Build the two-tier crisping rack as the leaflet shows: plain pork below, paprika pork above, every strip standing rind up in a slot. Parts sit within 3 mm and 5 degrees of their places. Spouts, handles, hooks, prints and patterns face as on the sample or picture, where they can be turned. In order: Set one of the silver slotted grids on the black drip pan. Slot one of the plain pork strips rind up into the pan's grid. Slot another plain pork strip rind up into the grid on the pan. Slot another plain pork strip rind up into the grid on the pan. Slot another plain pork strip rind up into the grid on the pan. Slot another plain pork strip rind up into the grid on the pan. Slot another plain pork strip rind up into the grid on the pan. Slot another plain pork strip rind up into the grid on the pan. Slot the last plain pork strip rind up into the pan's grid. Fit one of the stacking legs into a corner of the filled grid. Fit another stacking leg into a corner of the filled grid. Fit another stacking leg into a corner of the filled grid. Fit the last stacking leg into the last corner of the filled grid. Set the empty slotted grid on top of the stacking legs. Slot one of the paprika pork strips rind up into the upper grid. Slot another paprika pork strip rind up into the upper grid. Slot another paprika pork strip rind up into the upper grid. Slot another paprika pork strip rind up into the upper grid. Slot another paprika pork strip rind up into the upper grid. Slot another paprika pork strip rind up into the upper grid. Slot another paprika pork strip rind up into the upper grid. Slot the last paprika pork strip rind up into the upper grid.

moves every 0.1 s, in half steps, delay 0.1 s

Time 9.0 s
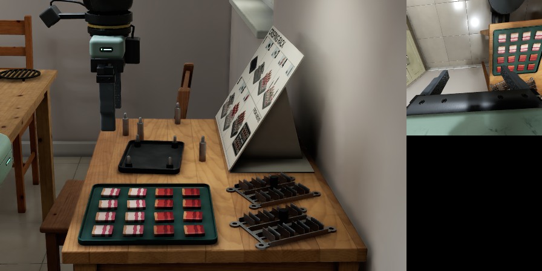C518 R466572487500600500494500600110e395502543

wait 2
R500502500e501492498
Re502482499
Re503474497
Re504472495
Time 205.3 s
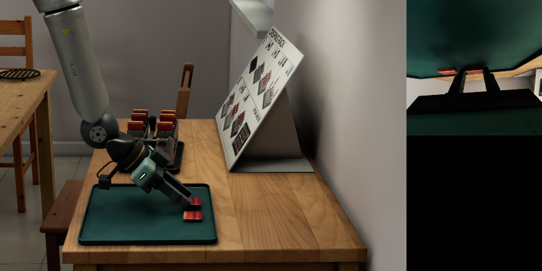C518 R495635554576565502500498600036e417514558

R497468512518520516500
R496462520522524519500
R495460530522524519500
R493462538524522517500
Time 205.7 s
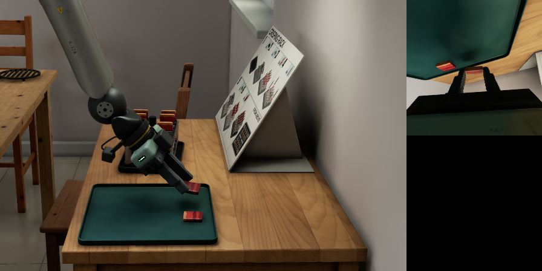C518 R494628558568574500517484597036e411506559

R490462541524522517500
R489460545524522519500
R489462553525522520500
R486464554525522520500
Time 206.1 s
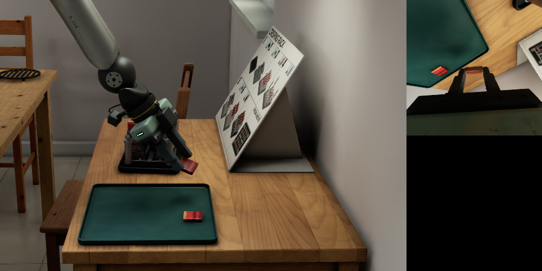C518 R492619568557582504536471588036e404499562

R482464555525520520500
R480464561526520518500
R478468560525520520500
R474470561525518520500
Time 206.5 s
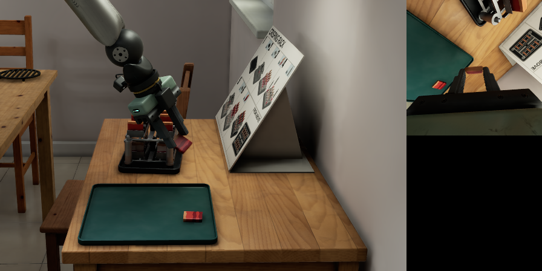C518 R488612579547587511553462576036e399494565

R472472561525518520500
R471474558525518522500
R468476559525518522500
R467480557525518522500
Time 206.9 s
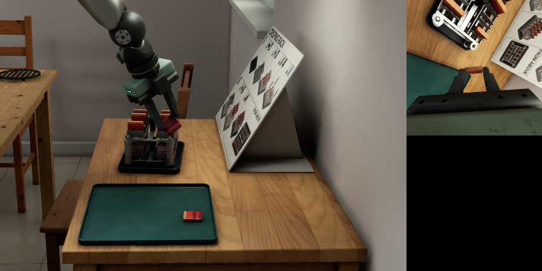C518 R482605592535591523569458559036e395491568

R465482555525518522500
R464488552524518524500e496498491
R463492550524518526500
R464496544524518526500
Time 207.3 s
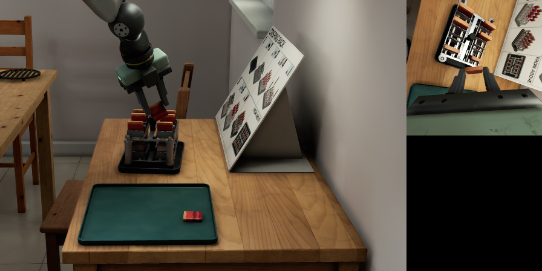C518 R473601606522590537585463538036e393490568

R467500542522518525500
R469504537522518525500
R472508531520518525500
R476514526519520526500
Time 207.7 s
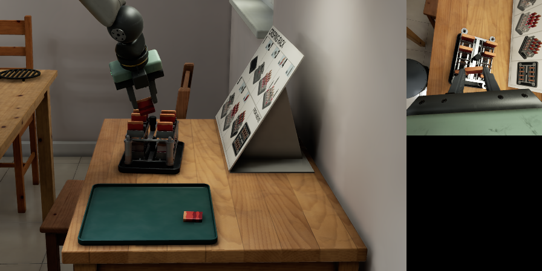C518 R466602615512586550595476520036e394491566

R479520523519520526500
R485524514518518524500
R490524507515516521500
R494522505512512516500
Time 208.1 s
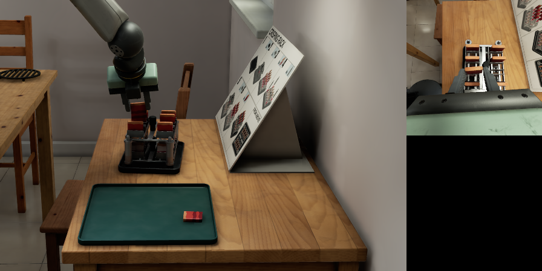C518 R462606619504580561600493503036e399494563

R497516503507508510500
R499508502505506506500
R500502500
hold
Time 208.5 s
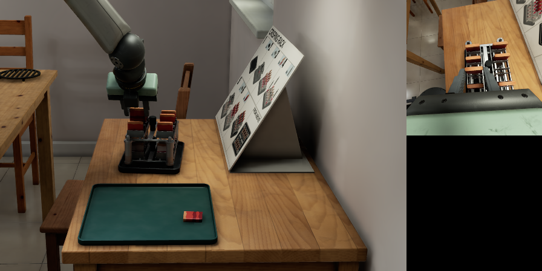C518 R462609620502576565600500497036e403498561

hold
R500506500498500499500
R500512500
R499516502
R500518500
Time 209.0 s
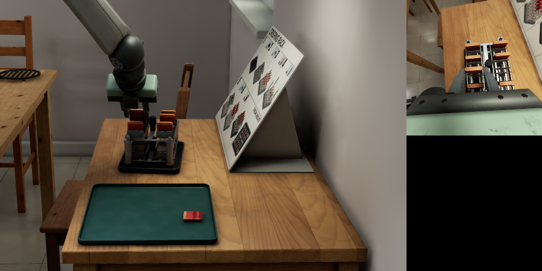C518 R462610620502577564600500497036e403498561

R500518500
R500516500499502502510
R500508500499502502504
R500502500500500500500
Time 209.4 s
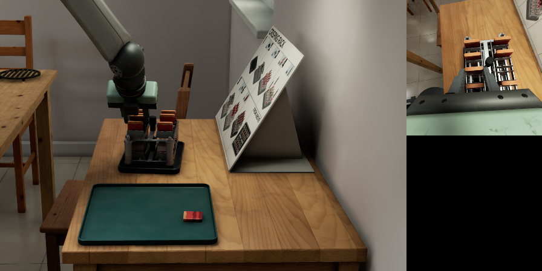C518 R462614620502577564600501496046e406500560

hold
hold
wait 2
R500480500
R500464500499498498500
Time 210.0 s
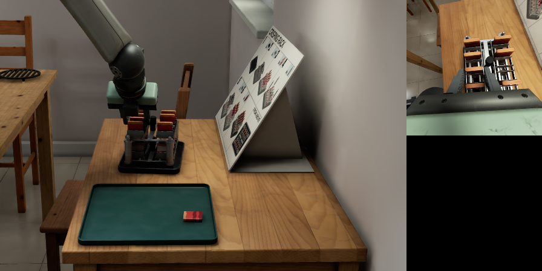C518 R462614620502577564600501496040e406501560

R501466498493492490500
R504478493486484483500
R506486485483480478500
R511490478484480477500
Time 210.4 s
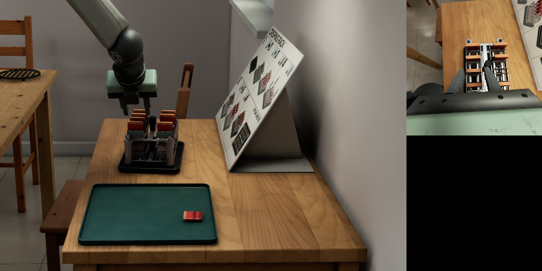C518 R462608619504580560600493503040e401496563

R513494470482480476500
R515498463480480475500
R519500457479482477500
R520502452479482477500
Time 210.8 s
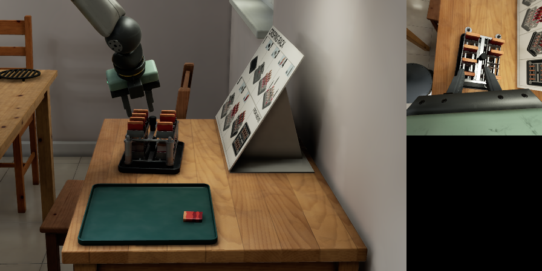C518 R465606613511586549595477520040e396492565

R524504447479482477500
R526506441479482477500
R527510437478482477500
R527512435477482479500
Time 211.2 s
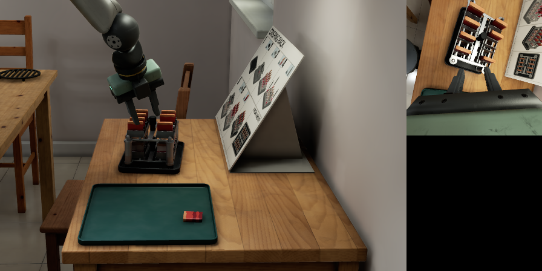C518 R470607601520591537586465538040e394491565

R528512433477482479500
R528514431477484479500
R529518429475484480500
R529520429475482480500
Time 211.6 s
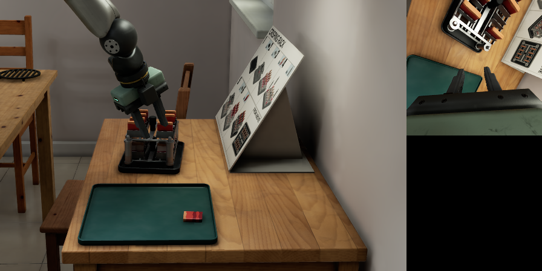C518 R476610586531592524573460556040e395491563

R531520430475482480500
R529520429475484480500
R528520431476482481500
R528522433476482483500
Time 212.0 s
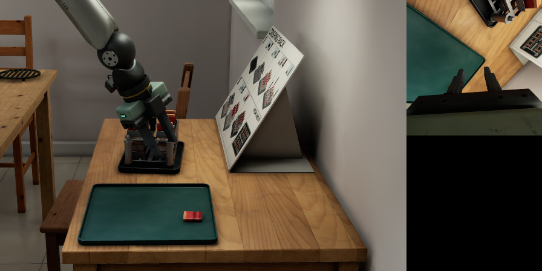C518 R482614570542590511559463572040e397494560

R529522436474482482500
R527524441475480480500
R523526442476480481500
R522526446478480483500
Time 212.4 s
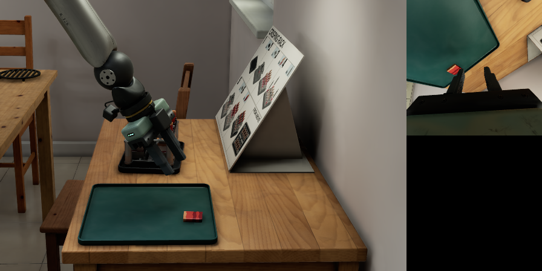C518 R489619556554584502542471586040e402498555

R520526454478478483500
R517526457476478481500
R514526465478480481500
R512526474478478483500e522528490
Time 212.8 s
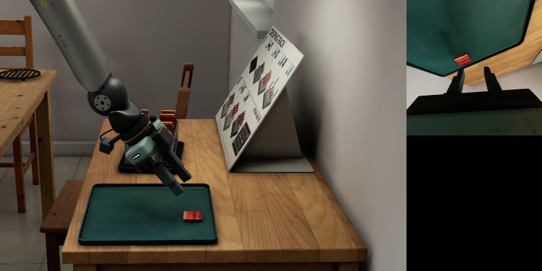C518 R493625546563577498525481595040e406505548

R510524480480480484500e521526493
R505520489484482485500e519524493
R502514492489486488500
R501510498492490491500
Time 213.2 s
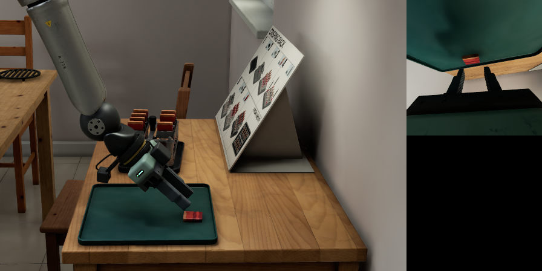C518 R495630540574567498506496600040e410511545

R501506498
R500502500
hold
hold
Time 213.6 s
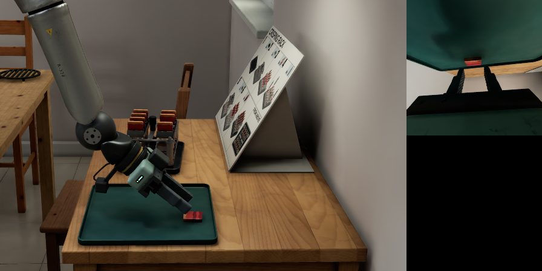C518 R495632540577564499502500600040e411513544

R500510500
R501520498500498500500
R502522499
R500516500
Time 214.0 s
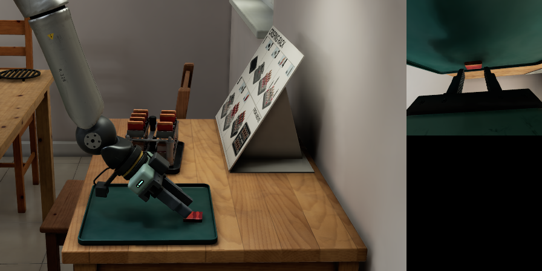C518 R495635540577564499501500600040e412514544

R499512502
R500508500
hold
hold
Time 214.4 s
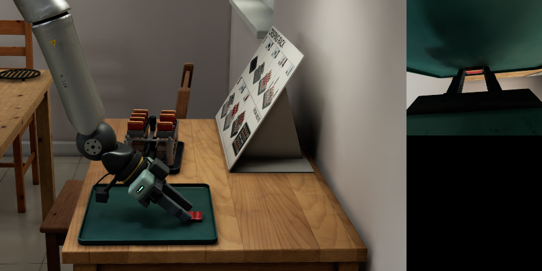C518 R495637540577564499501500600040e414516543

R500498500500500500497
R500500500500500500496
R500500500
R500500500500500500497
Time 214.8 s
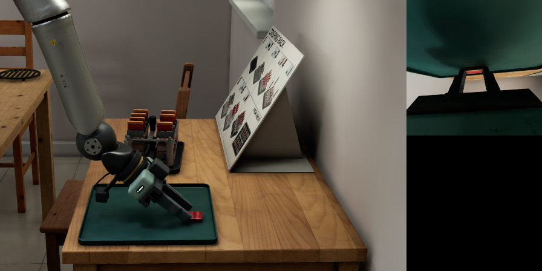C518 R495637540577564499501500600037e414516543

hold
R500500500500500500496
R500500500500500500509
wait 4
R500488500503504503500
R499476502507508506500
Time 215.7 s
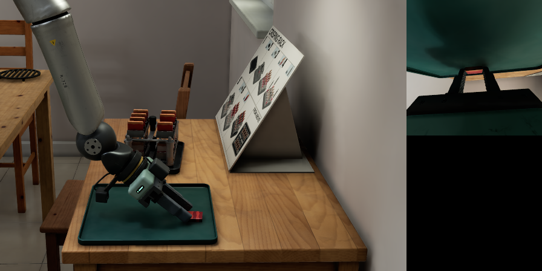C518 R495637540577564499501500600036e414516543

R498470506511514512500
R499466512518518518500
R495460524522520519500
R492458529524522519500
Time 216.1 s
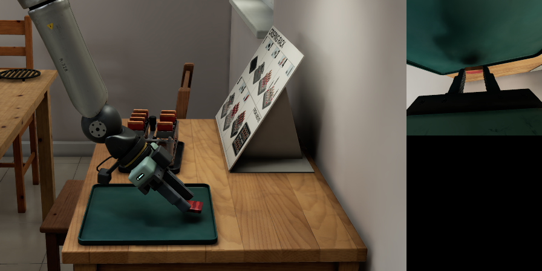C518 R495632541572569498510493599036e410510545

R493458540524522519500
R491456545524522519500
R489456551524522519500
R488458555525522520500
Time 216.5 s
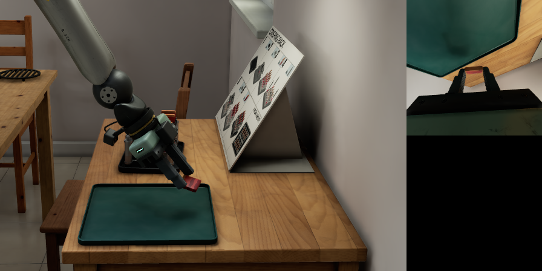C518 R493621550560580501531477592036e404502550

R488458561525520520500
R487458565526520518500
R487462567526520518500
R486464569525520520500
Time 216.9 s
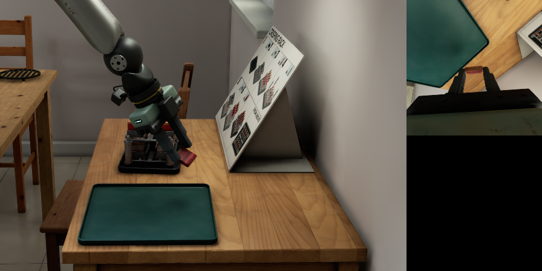C518 R490611563548587508549465580036e399496556

R485464573525518520500
R485466575526518518500
R485470573525518520500
R488474571525518520500
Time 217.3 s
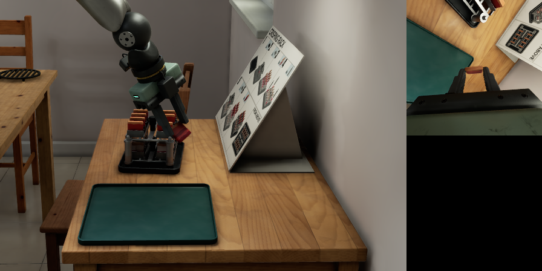C518 R487603579537591520566459563036e396493561

R486478571527518520500
R486482571527518522500
R486486569524518524500
R487492565522518523500
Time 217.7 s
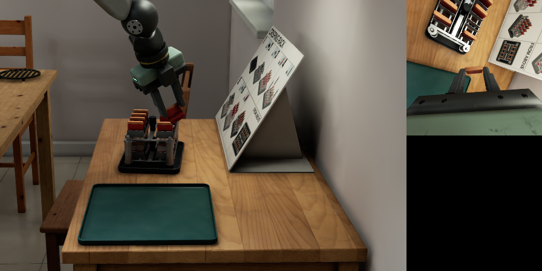C518 R484598595526591534580460545036e396492564

R487498559522518523500
R488502555522518523500
R489508551522518525500
R491514545520520525500
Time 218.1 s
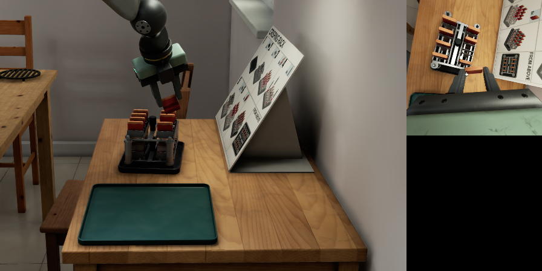C518 R481598609515587546592470526036e400495566

R493524538519520526500
R493528531519518526500
R496532522516518523500
R498534514513518520500
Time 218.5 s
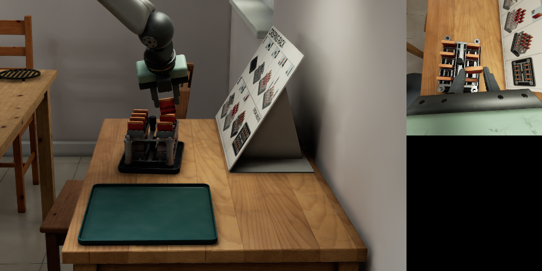C518 R480602618506582558599487509036e406500565

R498530508512512516500
R499522502507508510500
R501510498503504505500
R500504500
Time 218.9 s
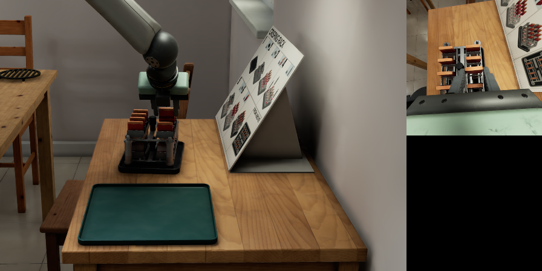C518 R479608620502577564600499498036e411505563

R500500500500500500500
hold
R500500500
R500506500
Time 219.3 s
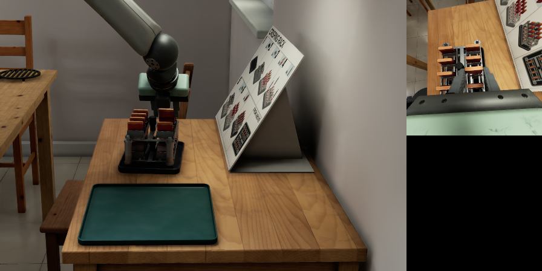C518 R479609620502577564600500497036e411506563

R500510500500502500500
R500516500
R500518500e509512492
R500518500e509512492
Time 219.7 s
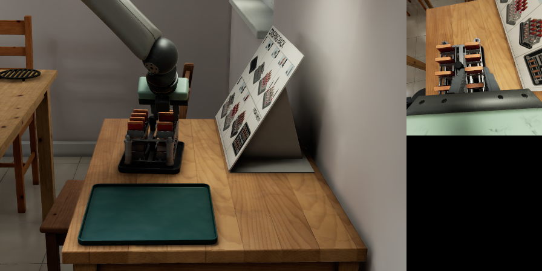C518 R479612620502577564600500496036e412507563

R500516500500500500510e507510496
R500508500500500500504e504506499
R500502500500500500497e502502501
hold
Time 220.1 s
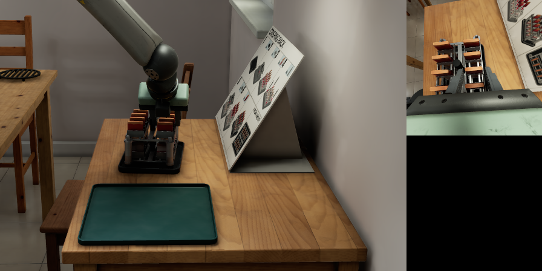C518 R479614620502577564600500496040e414509562

hold
R500500500500500500497
hold
hold
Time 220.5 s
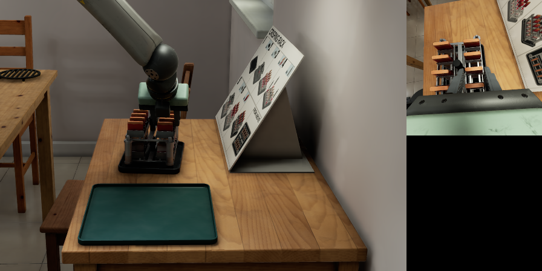C518 R479614620502577564600500496040e414509562

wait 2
R500482500
R498462499498500501500
R495448496489500501500
R492442493481500501540
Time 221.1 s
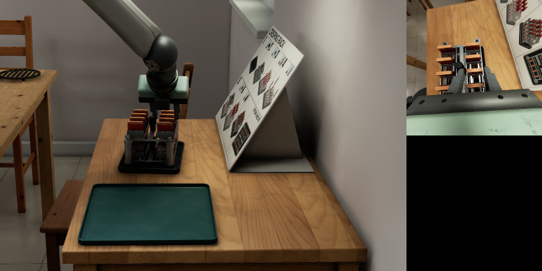C518 R479609619502578563600501496040e412506563

R486444490475498499540
R482452489473498500540
R488468492479500500525
R495482496487500500500
